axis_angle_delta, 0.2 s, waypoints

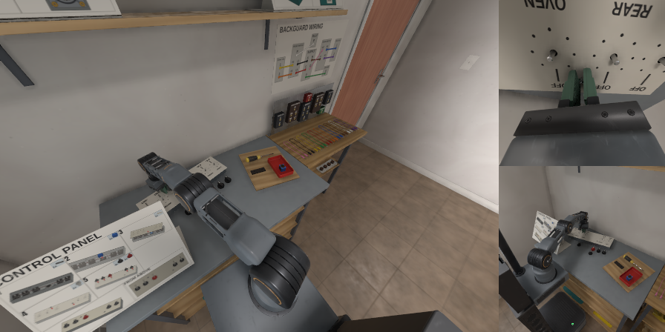R 672 201 70, 0 1 -100, -51 86 1, 9. Base. Camera 9 123 750, 59 -39 -71, -54 -84 0

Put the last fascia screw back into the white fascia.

position: 0.1 0.0 0.4; rotation: -0.59 -0.40 0.70 0.5; gripper: 1.7
base: 0.0 0.0 0.0
